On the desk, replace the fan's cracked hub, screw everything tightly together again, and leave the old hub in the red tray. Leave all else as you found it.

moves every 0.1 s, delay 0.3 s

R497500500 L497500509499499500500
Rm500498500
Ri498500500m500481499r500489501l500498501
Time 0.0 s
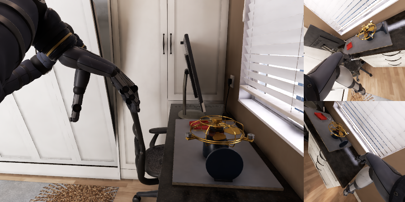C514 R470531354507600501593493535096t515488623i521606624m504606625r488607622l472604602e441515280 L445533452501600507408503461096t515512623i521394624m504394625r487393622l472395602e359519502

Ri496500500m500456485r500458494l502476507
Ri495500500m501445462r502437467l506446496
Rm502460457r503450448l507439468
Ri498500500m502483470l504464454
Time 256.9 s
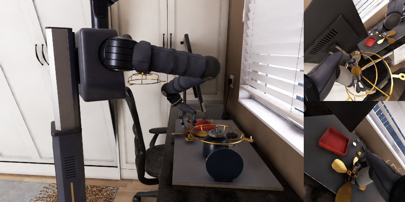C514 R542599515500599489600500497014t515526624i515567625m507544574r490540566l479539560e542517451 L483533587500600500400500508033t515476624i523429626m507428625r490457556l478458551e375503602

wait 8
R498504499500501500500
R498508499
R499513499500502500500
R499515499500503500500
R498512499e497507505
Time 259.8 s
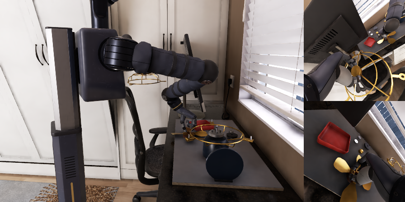C514 R542605515499599490600500493003t515533625i516560626m507544574r490540566l479539560e541521452 L483533587500600500400500508033t515476624i523429626m507428625r490457556l478458551e375502602

Rt501515495i502486495m500500497r500500497
Rt501515495m500500497r500500497l501501497
Rm500500497r500500497
Ri503485495m500500497r500500497l500500498
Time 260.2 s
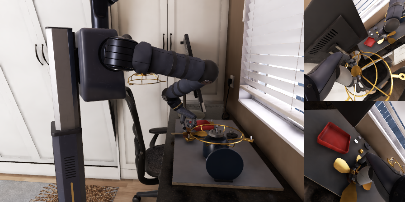C514 R542605515499599490600500493002t515534624i516558626m507544573r490540564l479539558e541521452 L483533587500600500400500508033t515476624i523429626m507428625r490457556l478458551e375502602

Rm500500497r500500497l500500498
hold
Rt502514495m500500497r500501497l500501498
hold
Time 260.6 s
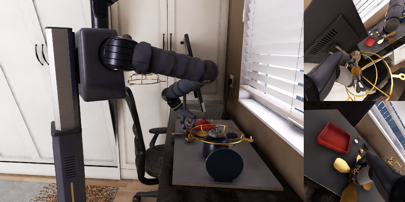C514 R542605515499599490600500493001t515535624i516558626m507544569r490540560l479540555e541521452 L483533587500600500400500508033t515476624i523429626m507428625r490457556l478458551e375502602

Rm500500497l500501498
R498501500m500500497r499501499
R498498500
R498494500
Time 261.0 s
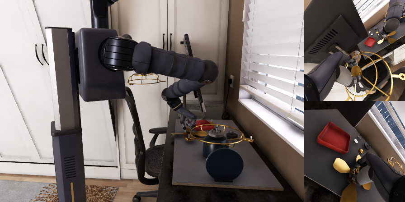C514 R542605515499599490600500493001t515535624i517558626m507544566r490541558l479541553e541521452 L483533587500600500400500508033t515476624i523429626m507428625r490457556l478458551e375502602

R498489499t502514496m500501500r500501499l500501499
R498485499
R498486499
R498490499
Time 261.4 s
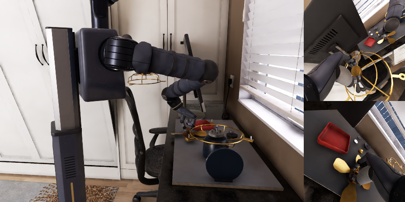C514 R542604515499599490600500493001t515535624i517558626m507544563r490541557l478541551e541520452 L483533587500600500400500508033t515476624i523429626m507428625r490457556l478458551e375502602

R498495499
hold
hold
R499496496
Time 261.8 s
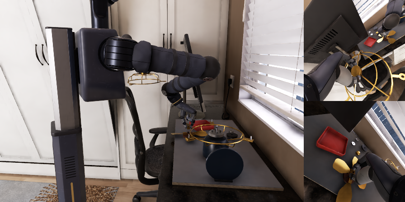C514 R542598515499599490600500493002t515535624i517558626m507545563r490542556l478542551e542517451 L483533587500600500400500508033t515476624i523429626m507428625r490457556l478458551e375502602

R500490492e502494496
R503482483500501500500e505486487
R506475474500502500500
R509467466500502500500 Lt503481495
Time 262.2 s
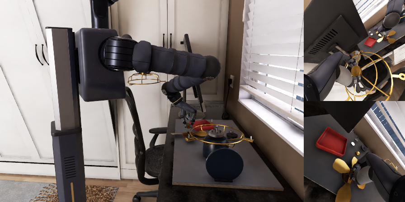C514 R542597514499599490600500493002t515535624i517558626m507545563r490542556l478542551e542517451 L483533587500600500400500508033t515476624i523429626m507428625r490457556l478458551e375502602

R510462461500502500500
R511462457499503500500e503475456 Le526502514
R512466455499503500500t503514495r500501500e499478455
R514475452499503500500e496484449
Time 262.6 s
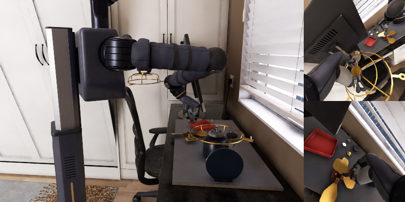C514 R546586504499600490600500491002t515535624i517558626m507545563r490542556l478542551e545508439 L483533588500600500400500508033t515476624i523429626m507428625r490457556l478458551e375502602

R515486448499504500500e492492449
R514497449500504500500e489498454
R512505453500503500500
R511505462499502500500
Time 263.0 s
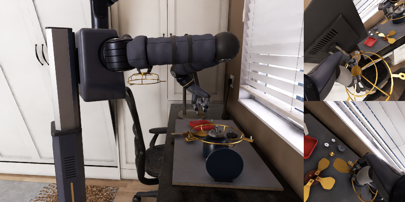C514 R552571485499599490599500487002t516535624i517558626m507545563r490543556l478542550e545498416 L483533588500600500400500508033t516476624i523429626m507428625r490457556l478458551e375502602

R508505470499502500500
R504504480
R501503488499501500500
R500502494
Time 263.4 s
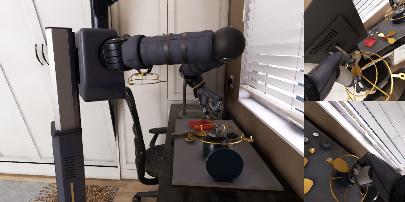C514 R559571465498599490598500482002t517535624i517558626m507545563r490543556l478542550e539498394 L483533587500600500400500508033t516476624i523429626m507428625r490457556l478458551e375503602

R499501498
hold
hold
hold
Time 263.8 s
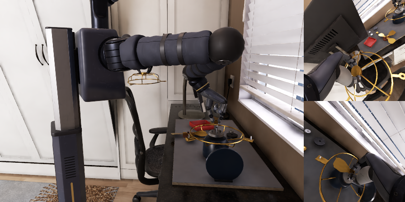C514 R561572459498599490598500481002t517535624i517558626m507545563r490543556l478542550e536499388 L483533587500600500400500508033t516476624i523429626m507428625r490457556l478458551e375503602

Lt501480495i501510498
hold
hold
hold
hold
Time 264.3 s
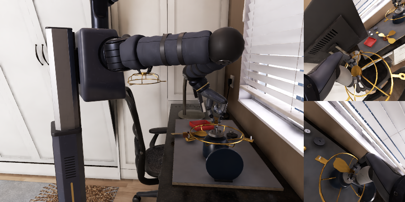C514 R561572459498599490598500481002t517535624i517558626m507545563r490543556l478542550e536499388 L483533587500600500400500508033t515476624i523429626m507428625r490457556l478458551e375503602

R498504499
R498507499500499500500 Lt503481495
R498510500500498500500
R498512500500497500500
R498510500e507503512
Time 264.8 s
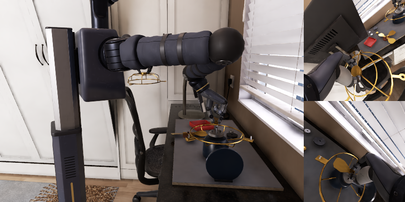C514 R561573459498599489598500481002t517535624i517558626m507545563r490543556l478542550e536499388 L483533587500600500400500508033t515476624i523429626m507428625r490457556l478458551e375503602

R498507499e507500512
hold
R497502499
R497502499
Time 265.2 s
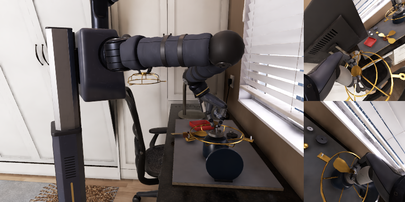C514 R561577459498599490599500484002t517535624i517558626m507545563r490543556l478542550e536500389 L483533587500600500400500508033t515476624i523429626m507428625r490457556l478458551e375503602

hold
R499502499
hold
hold
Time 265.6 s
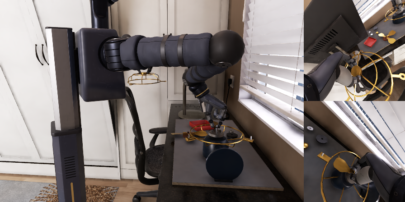C514 R561578459498599490599500484002t517535624i517559626m507545563r490543556l478542550e536501389 L483533587500600500400500508033t515476624i523429626m507428625r490457556l478458551e375503602

R498502500
hold
R497502500
R497501499
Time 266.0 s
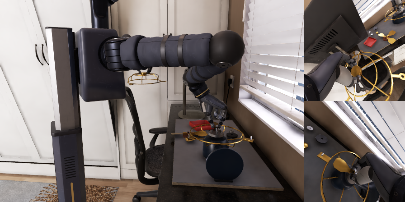C514 R561578459498599490599500484002t517535624i517559626m507545563r490543556l478542550e536501389 L483533587500600500400500508033t515476624i523429626m507428625r490457556l478458551e375503602

R497501498
R498502498
hold
hold
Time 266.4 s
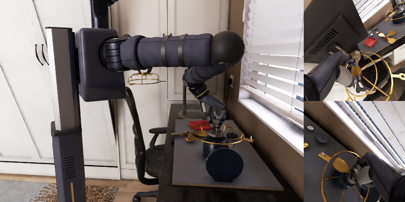C514 R561578459498599490599500484002t517535624i517559626m507545563r490543556l478542550e536501389 L483533587500600500400500508033t515476624i523429626m507428625r490457556l478458551e375503602

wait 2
R498503499
R498505499
R498506499
R498505499
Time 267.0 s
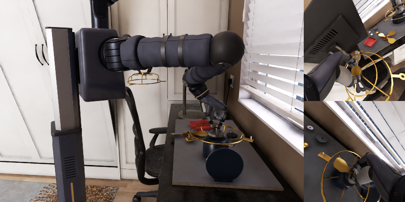C514 R561579459498599490599500484002t517535624i517559626m507545563r490543556l478542550e536501389 L483533587500600500400500508033t515476624i523429626m507428625r490457556l478458551e375503602

hold
hold
hold
hold
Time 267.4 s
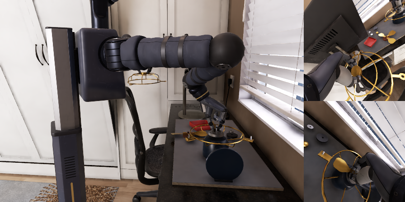C514 R561580459498599490599500484002t517535624i517559626m507545563r490543556l478542550e537502390 L483533587500600500400500508033t515476624i523429626m507428625r490457556l478458551e375503602

R498502499
hold
hold
Rt502510497i501488496
Rt500503499i500496499
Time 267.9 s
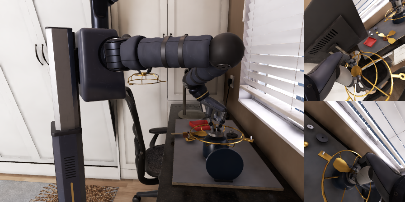C514 R561580459498599490599500484002t517535624i517559626m507545563r490543556l478542550e537502390 L483533587500600500400500508033t515476624i523429626m507428625r490457556l478458551e375503602

Rt500499500i500501500
Rt500498500i500502500
Rt500497500i500503500
Rt500496500i500504500
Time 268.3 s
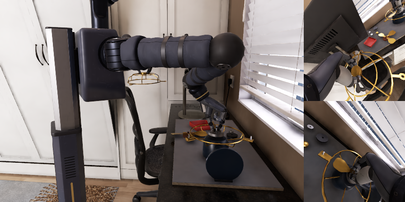C514 R561580459498599490599500484002t517534624i517559626m507545563r490543556l478542550e537502390 L483533587500600500400500508033t515476624i523429626m507428625r490457556l478458551e375503602

R498502499t499493500i499509499m500498503r500498504l500498503
Ri499509499m500500506r500499504
Rt499494500i498508499m500500506r500498507l501498506
Rt499496500m499500506l501499503
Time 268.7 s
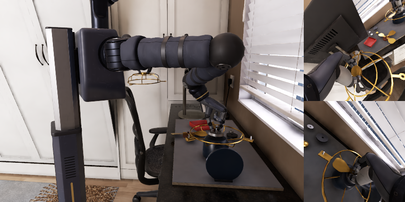C514 R561581459498599490599500484008t517530624i517562626m507545563r490543556l478542551e537502390 L483533587500600500400500508033t515476624i523429626m507428625r490457556l478458551e375503602

Rt499499500i499501500m499499506r500499506l501499505
Rt500506499i501498500r500500503
R498500499t500512498i501491499m500500499r500500499l500500501
R498496499t501516496i502486497m500500497r500500497l501500497
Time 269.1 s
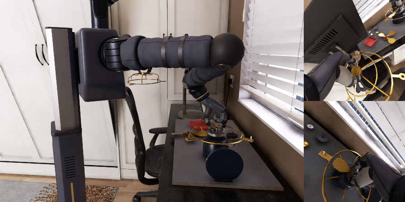C514 R561581459498599490599500484019t515524624i515571625m506544571r490540563l479539556e537502390 L483533587500600500400500508033t515476624i523429626m507428625r490457556l478458551e375503602

R498490499t501511497
R498484499t500491502i499504502m500500502r500500502l500500502
R497481500500498500500t499486504r500500502l500500502
R496485503500493500500t499489503r500500502
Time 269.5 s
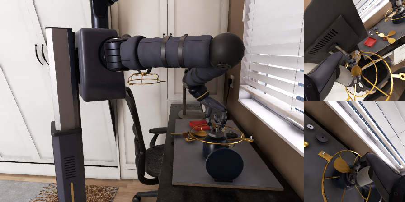C514 R561580459498599490599500484004t515534622i516563624m506543571r490540564l479539558e537502389 L483533587500600500400500508033t515476624i523429626m507428625r490457556l478458551e375503602

R495491506500486500500i499502500m500500502r500500501l500500501e502493503
R493495510501477500500e500494502
R492498513501470500500l500500501
R491499515501466500500
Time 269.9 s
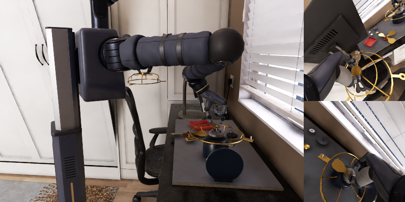C514 R560572460499599490600500492014t515526625i515567626m506543573r490540565l479539558e535498386 L483533587500600500400500508033t515476624i523429626m507428625r490457556l478458551e375503602

R490498517501464500500
R490498518502462500500
R490498518502462501500e501494503
R490498517501462501500e505490509
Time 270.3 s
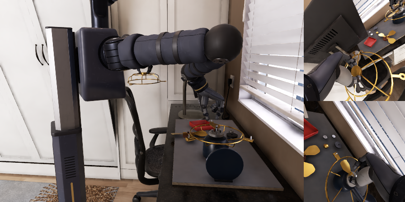C514 R558571466502600491595501530014t515526625i515568625m506543574r490540566l479539559e531498381 L483533587500600500400500508033t515476624i523429626m507428625r490457556l478458551e375502602

R490498517501462501500e509489514
R490500516501464502500e513488520
R490501515501466502500
R491505515501468501500
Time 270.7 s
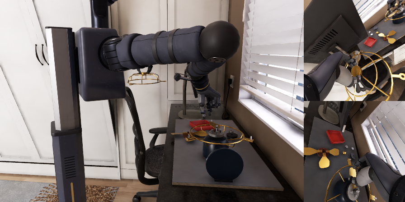C514 R554569474506600495563501577014t515526625i515568625m506543574r490540566l479539559e528496377 L483533587500600500400500508033t515476624i523429626m507428625r490457556l478458551e375502602

R492508515501469501500e522510530 Lt501481495
R491513515500468501500e523525530
R490519515500466501500
R490522516500465501500
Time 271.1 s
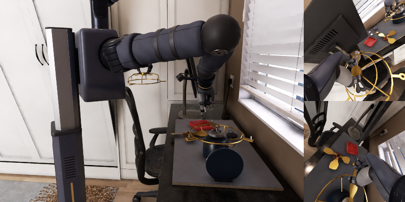C514 R551570481505600499516500599014t515526625i515568625m506543574r490540566l479539559e530492380 L483533587500600500400500508033t515476624i523429626m507428625r490457556l478458551e375503602

R490523517500465501500
R490524517500465501500
R490523517499465501500e520528558
R491523516499465500500e517525562
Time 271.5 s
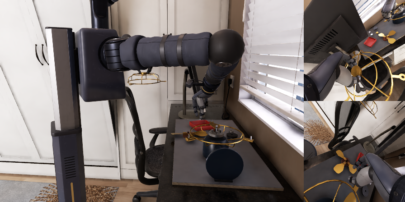C514 R549577488503600501467500594014t515526625i515568625m506543574r490540566l479539559e537501390 L483533587500600500400500508033t515476624i523429626m507428625r490457556l478458551e375503602

R492523516499465500500e512523562
R491522515499467500500e508524564
R492520514499470500500e503522560
R493517512499474499500e500520557
